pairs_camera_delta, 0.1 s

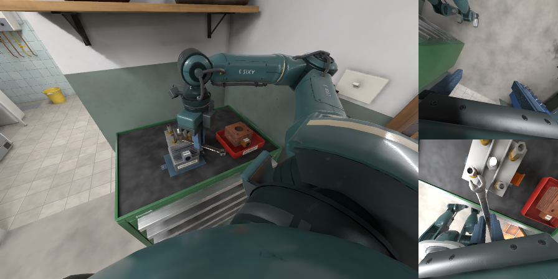R -30 9 424, 0 75 67, 45 -60 67, 12. L -521 244 7, 0 75 67, -70 48 -53, 110. Base. Head -46 42. Camera 461, 0 -74 -67

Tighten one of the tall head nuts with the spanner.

R: position x=-4 y=-1 z=+1 grip=-12 | L: position x=+0 y=+0 z=+0 | base forward=+0 left=+0 turn_left=+0.0 | head pan=+0.1 tilt=+0.0
